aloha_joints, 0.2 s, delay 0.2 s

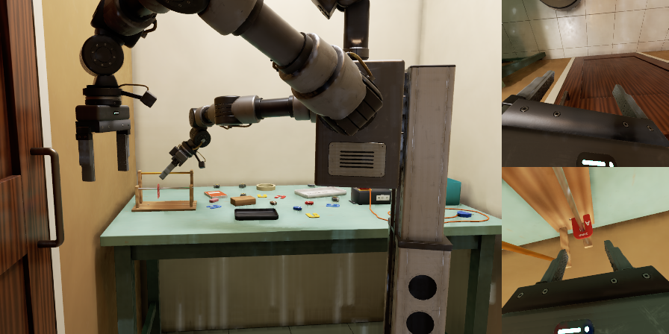R joints 86 0 96 55 67 -41 -157, 755 -435 142, 66 21 -72, -30 95 0, 69. L joints 133 42 -130 102 -75 28 142, 512 373 294, 0 0 -100, 0 100 0, 110. Torso joints 737. Base. Camera 86 1073 416, 20 -97 -15, -98 -21 0
[2.315, 0.730, -2.270, 1.774, -1.312, 0.489, 2.486, 1.00, 1.509, -0.004, 1.677, 0.965, 1.171, -0.716, -2.733, 0.62, 0.737, 0.000, 0.000, 0.000]

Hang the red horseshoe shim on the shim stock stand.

[2.314, 0.729, -2.270, 1.773, -1.311, 0.488, 2.486, 1.00, 1.594, -0.020, 1.605, 1.135, 1.408, -0.722, -2.934, 1.00, 0.737, 0.000, 0.000, 0.000]
